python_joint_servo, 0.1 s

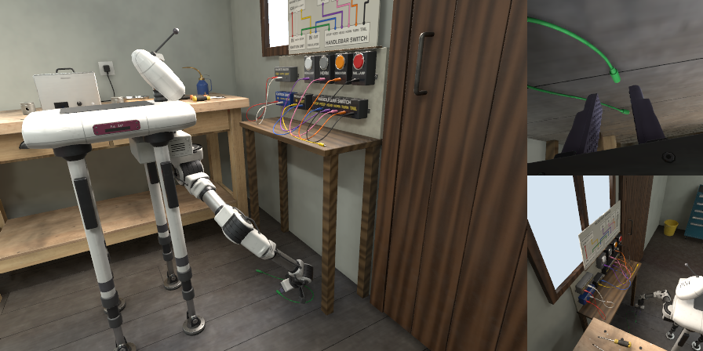R joints 84 70 -131 66 130 -63 -128, 546 -255 74, -1 64 -77, -100 -3 -1, 30. Torso joints 165. Base. Camera -112 -1271 1061, 46 82 -33, 86 -50 -5
arm.servo_j([1.464, 1.216, -2.278, 1.146, 2.272, -1.095, -2.236])
arm.gripper.move(0.030)
torso.move(0.165)
base.move(0.000, 0.000, 0.000)

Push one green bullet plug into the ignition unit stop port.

arm.servo_j([1.453, 1.215, -2.296, 1.148, 2.287, -1.074, -2.240])
torso.move(0.166)
